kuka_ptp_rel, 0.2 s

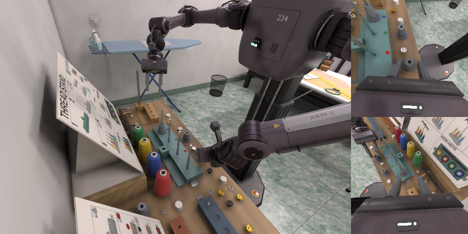R joints 64 71 -71 110 -50 9 64, 514 -189 196, 31 59 -74, 89 -46 0, 43. L joints 84 48 -122 94 -31 29 35, 425 110 42, -17 -65 -74, -97 26 0, 43. Torso joints 772. Base. Camera 766 429 539, -42 -69 -60, -88 48 7

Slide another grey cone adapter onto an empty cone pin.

L: PTP_REL {A1 -1.17, A2 -0.85, A3 0.24, A4 -0.57, A5 0.87, A6 -0.50, A7 0.03}
